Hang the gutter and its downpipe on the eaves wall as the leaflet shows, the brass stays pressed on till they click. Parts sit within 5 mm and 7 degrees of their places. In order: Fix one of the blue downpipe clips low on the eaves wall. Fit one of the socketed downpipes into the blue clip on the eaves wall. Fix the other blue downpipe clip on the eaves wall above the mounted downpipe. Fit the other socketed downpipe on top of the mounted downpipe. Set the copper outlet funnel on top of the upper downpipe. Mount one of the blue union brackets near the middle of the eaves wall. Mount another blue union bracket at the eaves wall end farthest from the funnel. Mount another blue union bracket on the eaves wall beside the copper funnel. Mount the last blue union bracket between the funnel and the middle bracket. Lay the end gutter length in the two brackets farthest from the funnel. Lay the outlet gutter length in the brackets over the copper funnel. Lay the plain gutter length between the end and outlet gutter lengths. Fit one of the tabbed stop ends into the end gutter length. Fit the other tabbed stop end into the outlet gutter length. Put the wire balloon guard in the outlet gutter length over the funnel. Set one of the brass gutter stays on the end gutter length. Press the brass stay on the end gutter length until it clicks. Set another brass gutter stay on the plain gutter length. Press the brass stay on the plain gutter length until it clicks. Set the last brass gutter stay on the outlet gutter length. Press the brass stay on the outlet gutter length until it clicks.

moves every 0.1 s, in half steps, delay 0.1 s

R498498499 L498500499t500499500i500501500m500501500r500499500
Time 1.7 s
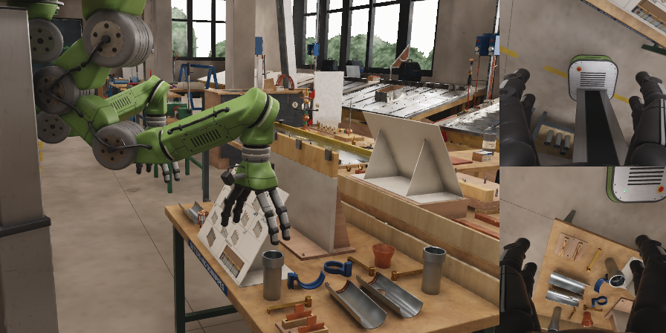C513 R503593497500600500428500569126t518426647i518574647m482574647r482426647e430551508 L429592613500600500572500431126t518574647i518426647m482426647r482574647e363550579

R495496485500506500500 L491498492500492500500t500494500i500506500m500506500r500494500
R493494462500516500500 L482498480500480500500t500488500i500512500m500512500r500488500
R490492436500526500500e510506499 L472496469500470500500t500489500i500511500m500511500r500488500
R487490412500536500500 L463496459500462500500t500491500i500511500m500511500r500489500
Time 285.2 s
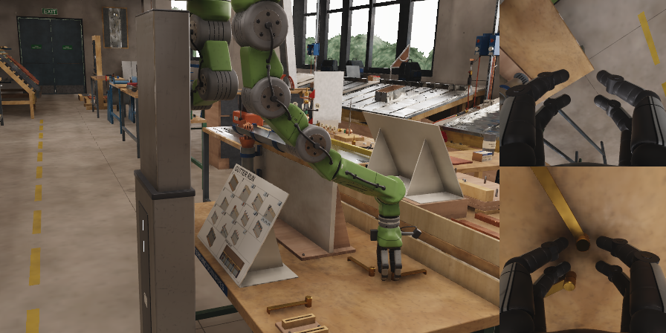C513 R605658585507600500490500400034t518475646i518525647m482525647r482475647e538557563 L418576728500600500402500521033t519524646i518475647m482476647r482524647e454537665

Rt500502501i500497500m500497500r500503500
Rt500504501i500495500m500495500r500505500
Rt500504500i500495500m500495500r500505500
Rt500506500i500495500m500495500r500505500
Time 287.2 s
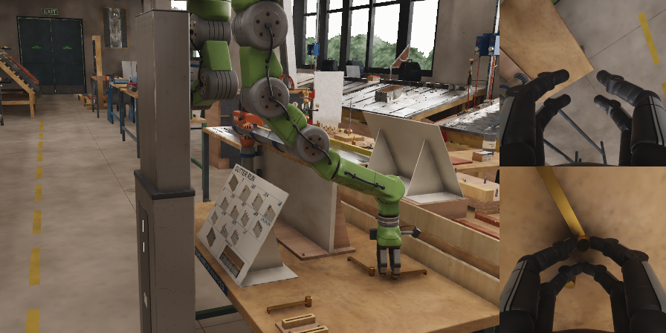C513 R605657585507600500490500400010t518489646i518514646m482504645r482495645e536557563 L418576728500600500402500521033t519524646i518475647m482476647r482524647e454537665

R496464499
R498478499
hold
hold
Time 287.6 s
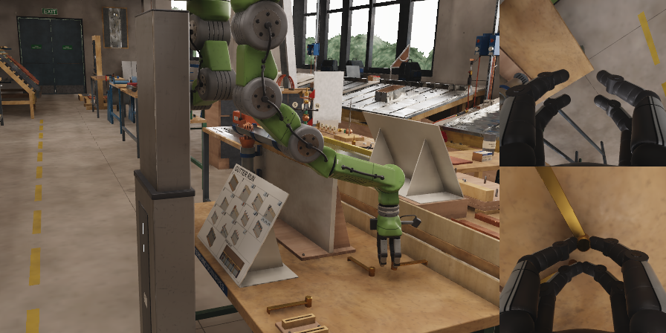C513 R604650585508600500490501400010t518489646i518514646m482504645r482495645e533557561 L417576728500600500402500521033t519524646i518475647m482476647r482524647e454537665

hold
R498476507500508500500
R496450516501516502500
R495430533502530501500
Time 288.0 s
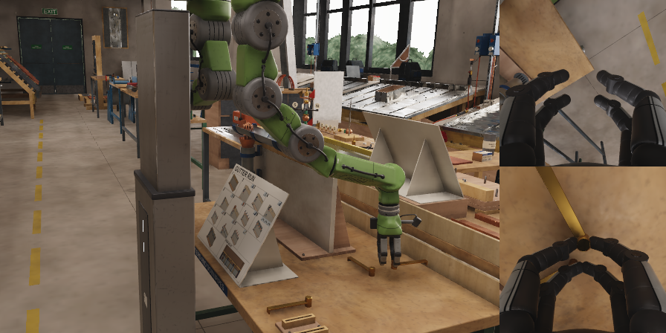C513 R604648586507600500488500401010t518489646i518514646m482504645r482495645e533557561 L418576728500600500402500521033t519524646i518475647m482476647r482524647e454537665

R495420547502544501500
R497414555503550503500
R498412557503552503500
R498410557503552503500
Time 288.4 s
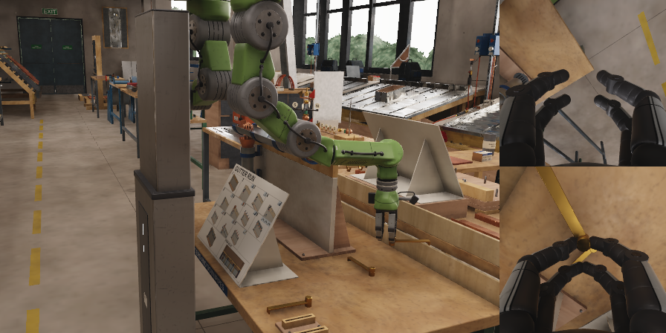C513 R604631595506600500460502409010t518489646i518514646m482504645r482495645e531554564 L417576728500600500402500521033t519524646i518475647m482476647r482524647e454537665

R496412557503552503500
R497410559503554503500
R496410557503554503500
R494412558501554504500
